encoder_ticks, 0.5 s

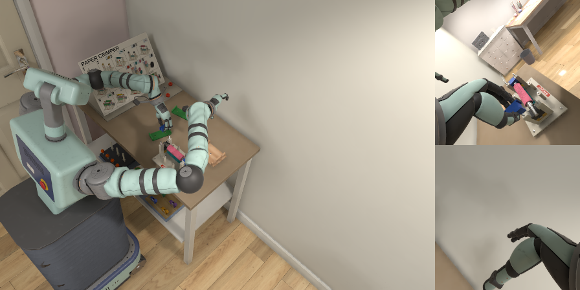R joints 107 81 -83 105 -140 51 -130, 648 -240 313, 47 7 -88, 87 13 48, 81, tips 13 -10 103, 18 89 104, 3 90 105. L joints 86 29 -51 91 112 -87 14, 480 -82 185, 0 0 -100, -6 100 0, 15, tips 13 -25 105, 21 -52 106, 6 -53 105. Torso joints 195. Base. Camera -174 -891 1363, 50 38 -78, 69 -72 9
3264,2967,1098,3241,459,2623,564,81,13,-10,103,18,89,104,3,90,105,3030,2374,1471,3080,3319,1060,2204,15,13,-25,105,21,-52,106,6,-53,105,195,0,0,2048

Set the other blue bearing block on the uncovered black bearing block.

3262,2967,1098,3241,458,2622,566,81,13,-10,103,18,89,104,3,90,105,2966,2322,1453,3072,3244,1092,2157,0,15,-39,100,19,-44,104,5,-47,103,196,0,0,2048
